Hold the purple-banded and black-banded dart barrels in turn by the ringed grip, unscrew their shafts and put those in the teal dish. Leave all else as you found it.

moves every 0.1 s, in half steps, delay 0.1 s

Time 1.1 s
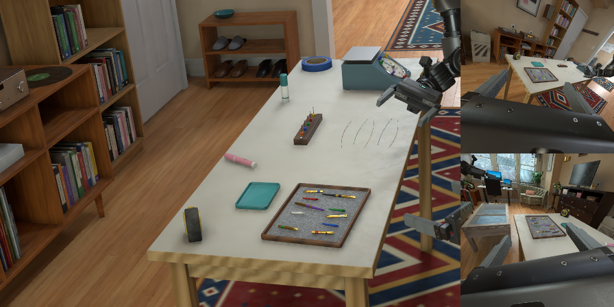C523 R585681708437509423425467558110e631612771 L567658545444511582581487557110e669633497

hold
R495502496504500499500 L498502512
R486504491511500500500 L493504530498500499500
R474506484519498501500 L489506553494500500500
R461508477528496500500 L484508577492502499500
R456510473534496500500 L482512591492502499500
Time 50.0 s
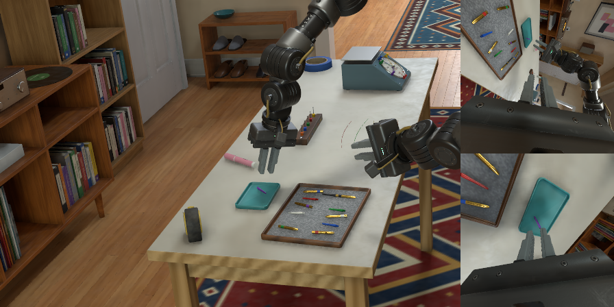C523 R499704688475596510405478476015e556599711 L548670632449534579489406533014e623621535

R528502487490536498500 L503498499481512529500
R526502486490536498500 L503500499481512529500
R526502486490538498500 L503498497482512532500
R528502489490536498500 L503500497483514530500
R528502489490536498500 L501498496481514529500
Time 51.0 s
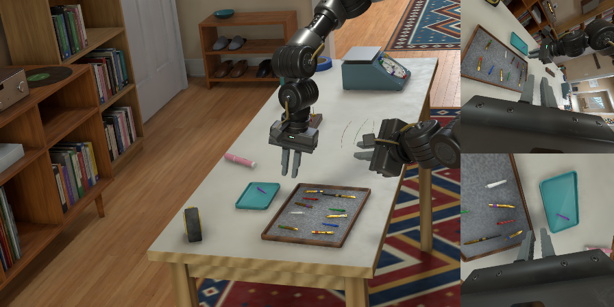C523 R514705682483598507413482546015e559603716 L549670631449534579547434559014e619613535

R528502487492538497518 L503498497481514529500
R526502486492538499500 L503500497481512529500
R526502488492538499500 L503500499481512529500
R528502487492538497500 L501498498481512529500
R528500487492536497500 L501498498483512530500
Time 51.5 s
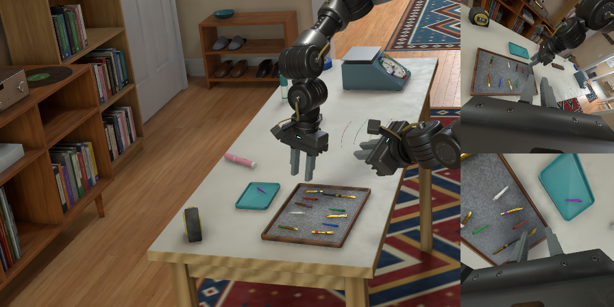C523 R521705679487599506433487573033e560605718 L549669630449534579567458561014e617609535

R528502487494536498500 L503500497483514530500e498496499
R528502487494538498500e501502503 L503500497481514529500
R526500486494538498500 L503498497481512527500e499496497
R526500488495538496500 L503498499484510526500
R528502489495538496500 L503500499488508521500e503506497
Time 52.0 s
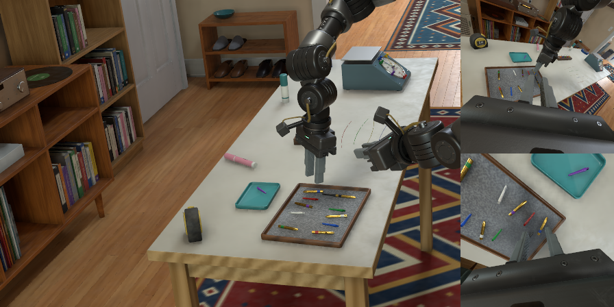C523 R529706675491600504465493594033e561607719 L550669630449534579582491556014e617608535

R528502487495538496500 L500500500490506516500
R528502487495538496500
R526500486495536496500 L500498500499502502500
R526500486494538498500
R528502489497538497500
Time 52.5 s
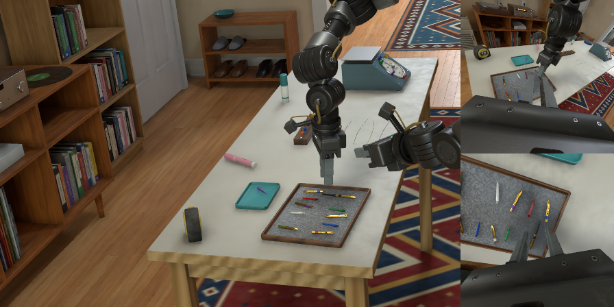C523 R536706672495600502500498600033e562609720 L550669630449534579584500554014e617608535

R528502489497538497500
R526502486497538497500
R528502487498536495500
R526500488498534495500
R521500490499528497500
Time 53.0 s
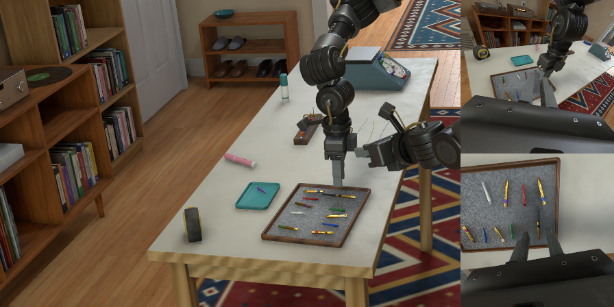C523 R543706669499600501534500594033e563612720 L550669630449534579584500554014e617608535

R513500494499520497500
hold
R503500499500502500500
hold
hold
